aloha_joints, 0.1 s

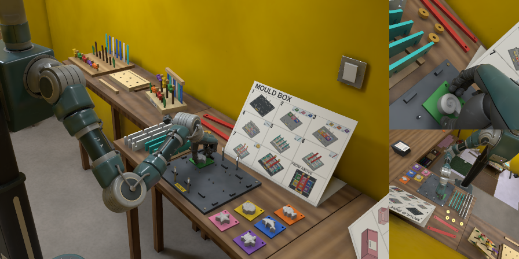R joints -10 43 12 113 40 -67 8, 461 -363 34, 2 0 -100, 100 -1 2, 43, tips 15 18 124, 24 75 125, 6 76 126, -10 40 65, -21 39 59. Torso joints 706. Base. Camera -521 -1031 833, 71 50 -50, 59 -81 2
[-0.167, 0.744, 0.210, 1.967, 0.698, -1.168, 0.141, 0.44, 0.015, 0.018, 0.124, 0.024, 0.075, 0.125, 0.006, 0.076, 0.126, -0.010, 0.040, 0.065, -0.021, 0.039, 0.059, 0.706, 0.000, 0.000, 0.000]

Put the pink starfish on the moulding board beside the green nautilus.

[-0.185, 0.784, 0.263, 1.999, 0.764, -1.204, 0.122, 0.44, 0.015, 0.018, 0.124, 0.024, 0.075, 0.125, 0.006, 0.076, 0.126, -0.010, 0.040, 0.066, -0.022, 0.039, 0.059, 0.706, 0.000, 0.000, 0.000]
